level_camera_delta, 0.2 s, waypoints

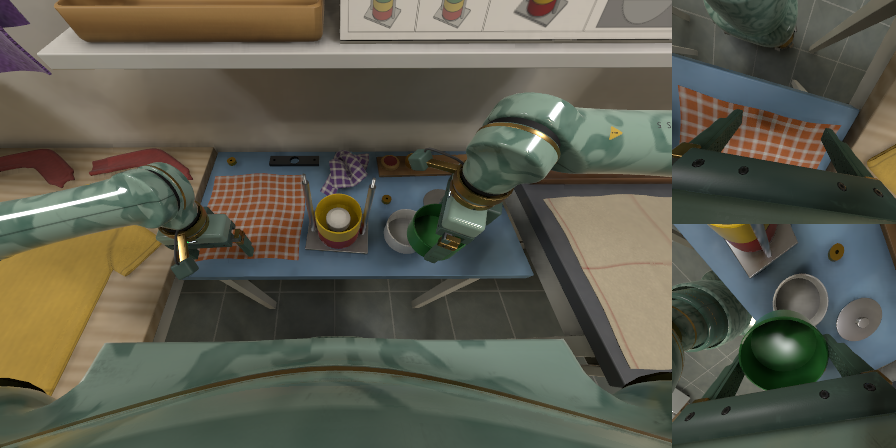R 191 372 190, 0 100 1, 39 -1 92, 101. L -251 460 183, 0 100 -1, -100 0 -6, 110. Base. Camera 505, 0 88 48, 100 0 0

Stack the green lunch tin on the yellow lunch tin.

R460492488500500501496 L500500500 B500500500
